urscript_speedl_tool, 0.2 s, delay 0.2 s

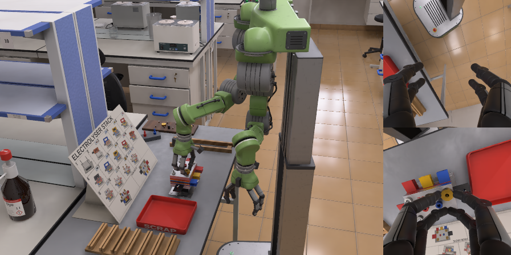R -67 954 1405, -6 100 3, -51 0 -86, 18, tips 18 -17 146, 18 17 146, -18 7 143, -18 -5 143. L 154 946 1161, 0 100 0, 79 0 -62, 93, tips 18 54 147, 18 -54 147, -18 -55 146, -18 55 147. Base. Camera 1076, -2 48 88, 100 4 0

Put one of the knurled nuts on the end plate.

speedl(in_tool([0.006, -0.037, 0.000, 0.14, -0.01, 2.10]), a=5) # right
rq_move(249) # right
set_thumb([0.000, 0.000, 0.000]) # right
set_index([0.000, 0.000, 0.000]) # right
set_middle([0.000, 0.000, 0.000]) # right
set_ring([0.000, 0.000, 0.000]) # right
speedl(in_tool([0.000, 0.000, 0.000, 0.00, 0.00, 0.00]), a=5) # left
rq_move(67) # left
set_thumb([0.000, 0.000, 0.000]) # left
set_index([0.000, 0.000, 0.000]) # left
set_middle([0.000, 0.000, 0.000]) # left
set_ring([0.000, 0.000, 0.000]) # left
set_base([0.000, 0.000, 0.00])
